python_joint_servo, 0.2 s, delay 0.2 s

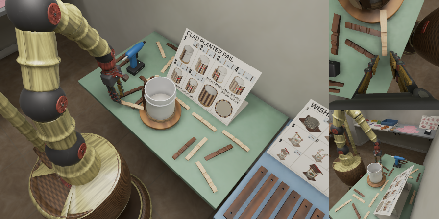R joints -31 10 11 130 -8 30 -71, 377 183 58, 2 -7 -100, -95 -32 0, 36. Torso joints 131. Base. Camera 23 -472 1001, 40 38 -83, 69 -72 0
arm.servo_j([-0.535, 0.167, 0.195, 2.271, -0.140, 0.527, -1.245])
arm.gripper.move(0.036)
torso.move(0.131)
base.move(0.000, 0.000, 0.000)

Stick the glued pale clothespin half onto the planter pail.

arm.servo_j([-0.534, 0.177, 0.204, 2.267, -0.144, 0.514, -1.241])
arm.gripper.move(0.027)
torso.move(0.123)
